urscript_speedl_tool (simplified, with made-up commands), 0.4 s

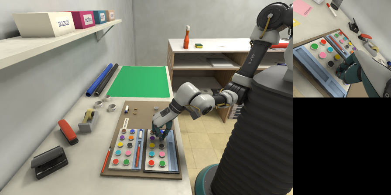R 59 480 458, -1 100 0, -98 -1 -20, 0, tips 15 38 125, 24 50 126, 6 50 125, -10 40 66, -22 39 60. Base. Camera 1374, -1 52 85, 100 1 0

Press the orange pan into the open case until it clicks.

speedl(in_tool([-0.001, -0.008, 0.034, 0.00, 0.00, -0.01]), a=5)
rq_move(254)
set_thumb([0.001, 0.017, -0.007])
set_index([-0.003, -0.013, -0.006])
set_middle([0.000, -0.011, -0.003])
set_ring([0.000, 0.001, -0.007])
set_little([0.001, -0.001, -0.005])
set_base([0.000, 0.000, 0.000])
